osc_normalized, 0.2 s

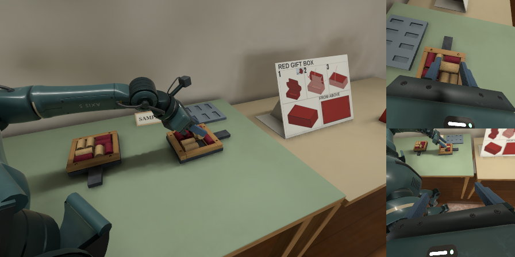R 249 -283 1215, 35 70 -62, 92 -37 10, 110. L 497 301 937, 66 -31 -68, -52 -85 -11, 45. Base. Head 34 34. Camera 102 50 1248, 68 47 -56, 57 -82 0

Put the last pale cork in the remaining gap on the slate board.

[0.000, 0.000, 0.000, 0.000, 0.000, 0.000, -1.00, -0.039, -0.009, -0.018, 0.006, 0.005, 0.002, 0.29, 0.000, 0.000, 0.000, 0.000, 0.000]
